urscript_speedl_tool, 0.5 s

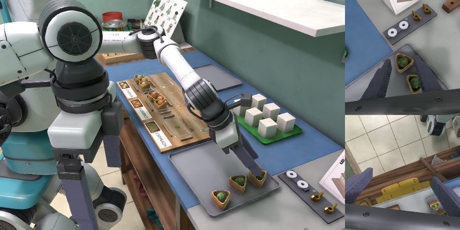R -116 355 322, 0 100 0, 9 0 100, 128. L 217 541 583, 59 80 -4, -7 0 -100, 49. Base. Camera 616, -1 55 84, 100 1 0

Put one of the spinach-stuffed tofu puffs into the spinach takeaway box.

speedl(in_tool([0.000, 0.000, 0.000, 0.00, 0.00, 0.00]), a=5) # right
rq_move(0) # right
speedl(in_tool([0.002, 0.010, 0.012, 0.01, 0.00, -0.01]), a=5) # left
rq_move(157) # left
set_base([0.000, 0.000, 0.000])
